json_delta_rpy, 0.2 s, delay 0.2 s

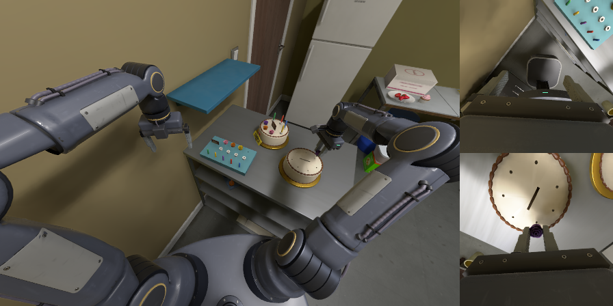R 460 -497 138, 0 0 -100, 100 0 0, 24. L 424 137 309, 0 0 -100, 0 -100 0, 110. Base. Camera 49 -12 694, 63 -9 -77, -13 -99 0

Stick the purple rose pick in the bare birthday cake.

{"right": {"position": {"x": 0.0, "y": 0.1, "z": -8.5}, "rotation": {"roll": 0.0, "pitch": -0.4, "yaw": 0.6}, "grip": 0.00}}
